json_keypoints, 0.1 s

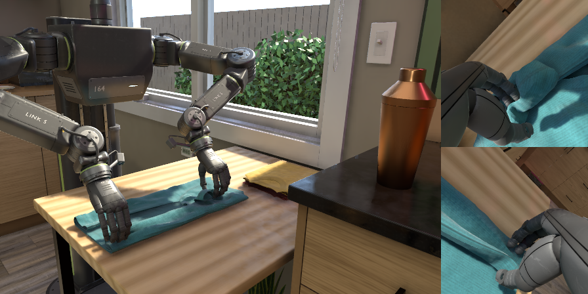R 498 -242 27, 1 0 -100, 100 -5 1, 30, tips 13 18 105, 18 61 106, 3 61 106, -11 61 102, -23 62 92. L 490 49 30, -1 1 -100, -100 4 1, 31, tips 13 -18 104, 18 -61 105, 3 -61 105, -11 -61 102, -23 -63 91. Base. Camera 1117 -579 421, -66 70 -28, 72 69 2
{"right": {"points": [496.8, -242.0, 147.3, 473.1, -240.7, 27.1, 523.2, -243.0, 27.6], "thumb": [12.7, 18.1, 104.5], "index": [17.8, 60.9, 105.5], "middle": [3.1, 61.0, 105.7], "ring": [-10.6, 61.0, 101.8], "little": [-23.2, 62.3, 91.7]}, "left": {"points": [491.2, 48.4, 150.1, 464.4, 50.1, 30.4, 515.1, 48.1, 29.8], "thumb": [12.8, -17.7, 104.4], "index": [17.6, -61.0, 104.9], "middle": [3.4, -61.1, 104.9], "ring": [-10.7, -60.9, 102.4], "little": [-23.2, -62.7, 91.5]}, "base": [0.0, 0.0, 0.000]}

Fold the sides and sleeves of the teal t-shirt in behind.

{"right": {"points": [504.6, -243.2, 146.3, 470.9, -241.4, 28.4, 521.0, -243.7, 24.8], "thumb": [12.6, 17.9, 104.6], "index": [17.7, 60.5, 105.5], "middle": [3.1, 60.8, 105.4], "ring": [-10.6, 61.1, 101.8], "little": [-23.1, 62.4, 91.7]}, "left": {"points": [493.1, 48.7, 149.4, 462.2, 50.1, 30.7, 512.7, 48.0, 28.4], "thumb": [12.7, -17.9, 104.4], "index": [17.6, -60.8, 104.9], "middle": [3.1, -61.3, 105.1], "ring": [-10.8, -61.1, 102.5], "little": [-23.1, -62.7, 91.4]}, "base": [-0.1, -0.1, 0.000]}
